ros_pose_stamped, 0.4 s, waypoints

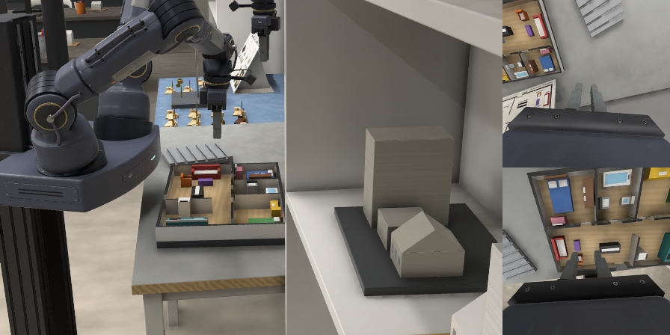R 327 148 188, -4 0 -100, 27 -96 -1, 30. L 388 431 335, 0 0 -100, 0 100 0, 16. Base. Camera 867 -1549 709, -24 91 -33, 97 25 -2
right_pose: {position: {x: 0.3270, y: 0.1483, z: 0.1877}, orientation: {x: -0.990, y: -0.137, z: 0.019, w: 0.001}}
right_gripper: {position: 0.0298}
left_pose: {position: {x: 0.3875, y: 0.4312, z: 0.3353}, orientation: {x: 0.000, y: -1.000, z: 0.002, w: 0.002}}
left_gripper: {position: 0.0161}
base: {forward: 0.0000, left: 0.0000, turn_left: 0.000}

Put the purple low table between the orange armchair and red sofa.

right_pose: {position: {x: 0.3759, y: 0.1232, z: 0.2723}, orientation: {x: -0.991, y: -0.137, z: 0.003, w: -0.001}}
left_pose: {position: {x: 0.3876, y: 0.4316, z: 0.3352}, orientation: {x: 0.000, y: -1.000, z: 0.001, w: 0.002}}
base: {forward: 0.0001, left: 0.0000, turn_left: 0.000}
